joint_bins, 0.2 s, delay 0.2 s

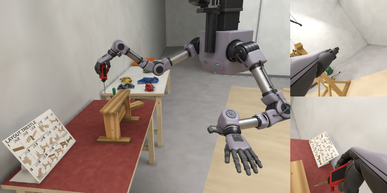R joints 62 4 68 0 -87 -7, 734 -328 485, 12 -12 -99, 99 3 11, 31, tips -7 19 121, 22 61 123, 5 70 125, -13 77 122, -32 65 110. L joints -9 41 102 -24 -73 82, 436 609 269, 21 42 -88, -40 -79 -47, 29, tips 55 -104 74, 30 -143 97, 5 -153 102, -20 -145 97, -44 -122 85. Torso joints 578. Base. Camera 932 1067 801, -31 -89 -34, -93 35 -6

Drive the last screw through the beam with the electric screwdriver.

124 113 131 120 128 123 43 128 128 128 128 128 128 128 128 128 128 128 128 128 128 128 128 128 128 128 128 128 78 128 128 128 128 128 128 128 128 128 128 128 128 128 128 128 128 128 128 128
